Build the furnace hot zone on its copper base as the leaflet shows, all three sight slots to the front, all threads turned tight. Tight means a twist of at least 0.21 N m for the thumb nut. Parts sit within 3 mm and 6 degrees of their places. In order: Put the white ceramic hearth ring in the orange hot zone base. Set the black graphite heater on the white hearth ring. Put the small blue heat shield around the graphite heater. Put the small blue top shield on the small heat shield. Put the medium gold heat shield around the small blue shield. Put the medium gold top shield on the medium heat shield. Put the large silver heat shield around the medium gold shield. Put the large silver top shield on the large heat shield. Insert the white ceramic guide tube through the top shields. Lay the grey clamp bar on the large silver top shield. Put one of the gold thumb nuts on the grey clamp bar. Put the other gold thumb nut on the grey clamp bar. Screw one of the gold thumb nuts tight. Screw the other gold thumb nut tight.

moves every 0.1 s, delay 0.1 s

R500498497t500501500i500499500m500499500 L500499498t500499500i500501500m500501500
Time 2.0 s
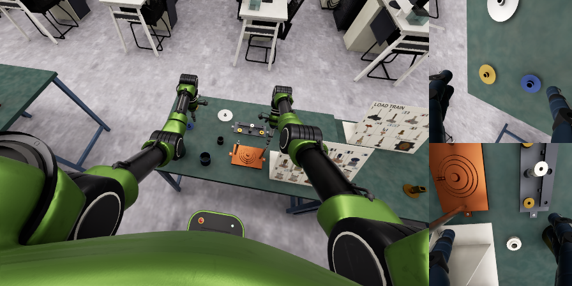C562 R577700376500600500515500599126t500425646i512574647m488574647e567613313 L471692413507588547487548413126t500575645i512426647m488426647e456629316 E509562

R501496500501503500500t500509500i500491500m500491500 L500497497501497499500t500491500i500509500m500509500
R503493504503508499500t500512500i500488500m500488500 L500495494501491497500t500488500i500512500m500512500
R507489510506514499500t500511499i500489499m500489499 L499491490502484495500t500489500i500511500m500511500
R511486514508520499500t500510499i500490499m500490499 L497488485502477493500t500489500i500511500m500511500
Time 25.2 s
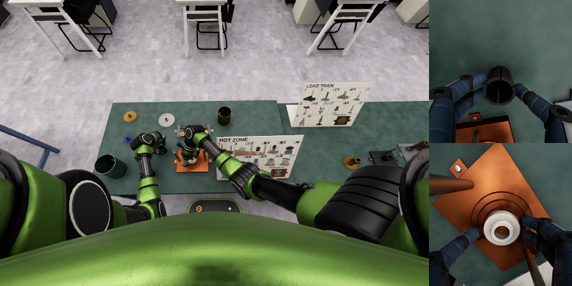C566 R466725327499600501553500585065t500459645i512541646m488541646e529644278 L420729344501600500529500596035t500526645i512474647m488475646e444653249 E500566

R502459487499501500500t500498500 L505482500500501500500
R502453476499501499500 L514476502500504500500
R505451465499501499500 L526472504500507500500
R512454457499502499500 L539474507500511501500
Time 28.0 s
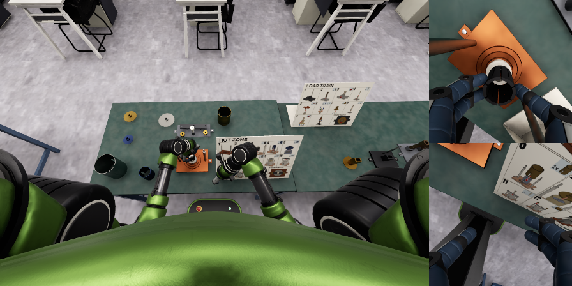C566 R512695293499600500584501554068t500457645i512542646m488541646e565650227 L467714328500600500573500569034t500526645i512474646m488475647e442651231 E500566

L500500499
L499502498499500500500
L499504498
L499505498499500501500
L500506499
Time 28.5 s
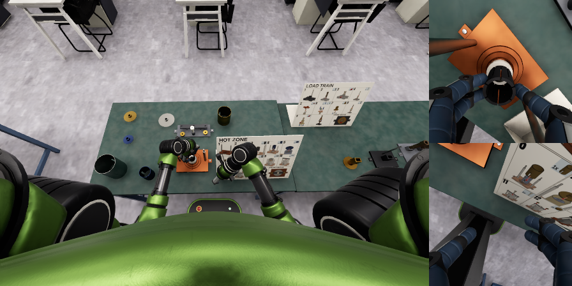C566 R512695293499600500584501554068t500457645i512542646m488541646e565650227 L466715328500600499573501569034t500526645i512474646m488475647e442651231 E500566

L500506499
L500506499
L500506499
L500506499
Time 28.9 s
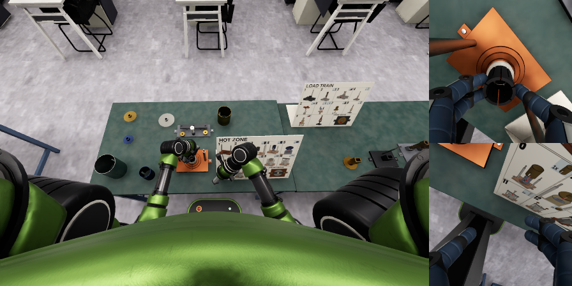C566 R512695293499600500584501554068t500457645i512542646m488541646e565650227 L466717328499600499573502569034t500526645i512474646m488475647e442651231 E500566

L500506500
L500505500
L500504500
L500503499i500508498m500507498
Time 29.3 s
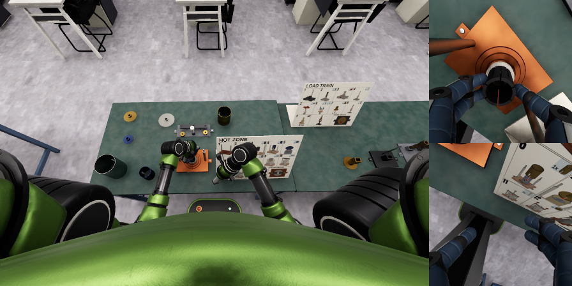C566 R512695294499600500584501554068t500457645i512542646m488541646e565650227 L466719328499600499573501569034t500526645i512474646m488474647e442651232 E500566

Lt500492498i500509498
Lt500490498i500510498m500508498
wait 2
R509500500500503500500 L500501499t500495499i500505499m500504499
R520499501500507500500 L500499499t500501500i500501500m500501500
